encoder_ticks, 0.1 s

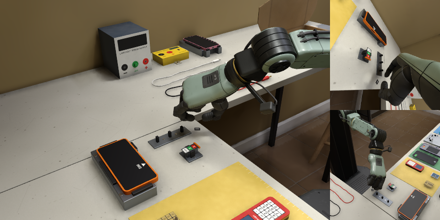R joints 11 1 97 -35 -64 13, 545 -214 34, -14 -43 -89, 89 -44 7, 6, tips 22 38 129, 24 74 131, 8 52 89, -14 49 80. Torso joints 738. Camera 893 336 461, -36 -77 -52, -89 46 -6
2178,2058,3157,1652,1318,2191,6,22,38,129,24,74,131,8,52,89,-14,49,80,738

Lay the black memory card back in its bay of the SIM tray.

2168,2085,3134,1628,1250,2283,6,22,38,129,24,74,131,8,53,89,-14,49,80,738
